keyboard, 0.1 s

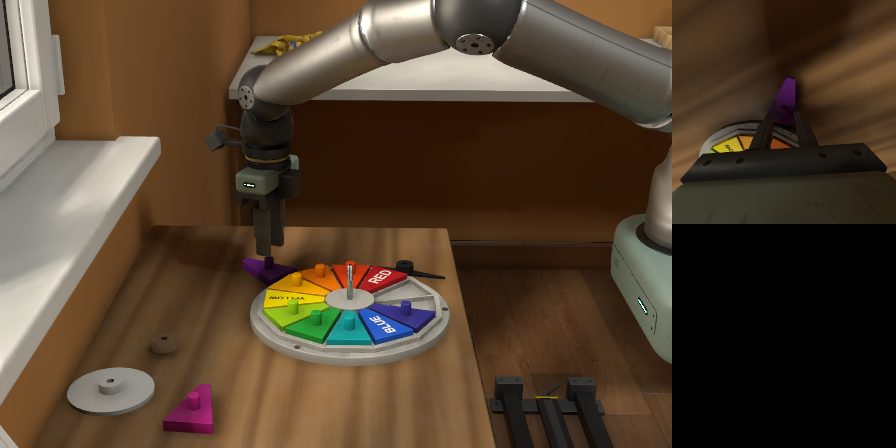R -95 548 1317, 1 100 0, 40 0 92, 31. Base. Camera 603, 0 37 93, 100 0 0

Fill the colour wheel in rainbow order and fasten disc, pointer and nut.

-
